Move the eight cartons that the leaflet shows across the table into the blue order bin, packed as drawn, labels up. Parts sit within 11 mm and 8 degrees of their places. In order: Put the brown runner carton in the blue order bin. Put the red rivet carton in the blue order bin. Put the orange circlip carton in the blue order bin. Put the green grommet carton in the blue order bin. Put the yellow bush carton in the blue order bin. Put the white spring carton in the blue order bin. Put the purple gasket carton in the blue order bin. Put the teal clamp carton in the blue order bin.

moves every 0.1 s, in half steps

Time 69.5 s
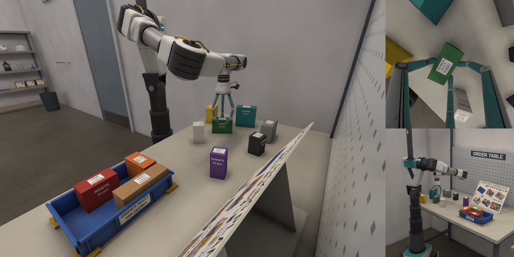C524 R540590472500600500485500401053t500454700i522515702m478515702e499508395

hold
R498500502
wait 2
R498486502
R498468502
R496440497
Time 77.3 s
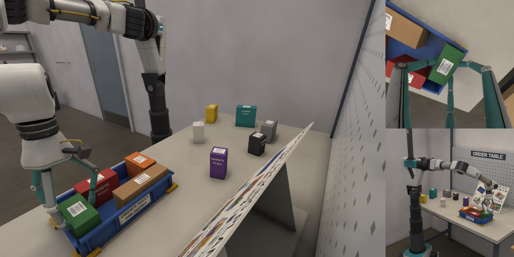C524 R430587324498600497439497421054t500456699i522517702m477517702e384466387

R501518504
hold
hold
hold
Rt500487500i512507500m488507500
Rt500479500i514508500m486508500
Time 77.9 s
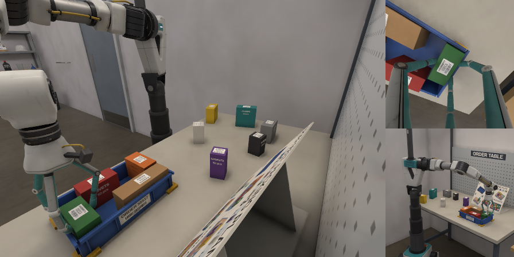C524 R430588324498600497439496421065t500452699i528519702m471519702e385467387

Rt500479500i515509501m485509501
Rt500486500i511506499m491505499
Rt500499500i504500498m497500498
Rt500504501i500497498m501497498
Rt500506500i498497498
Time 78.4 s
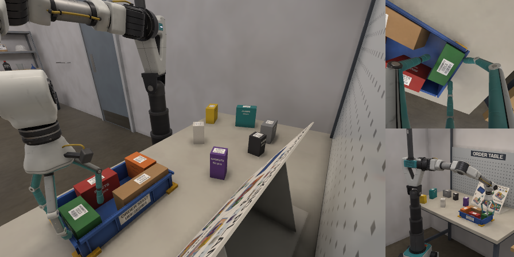C524 R430588324498600497439496421090t500437700i539524700m461524700e385467387

Ri499498499m501498499
hold
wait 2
R499480504
R505464507
R525450522500502500500
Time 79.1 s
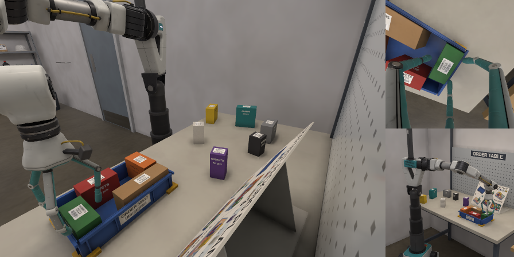C524 R430586324498600497439496421087t500440699i538523700m462522699e384466387

R552448544500506500500
R581454567500512500500e507486497
R601464586500518500500
R611474597500522498500
R614482604502524498500
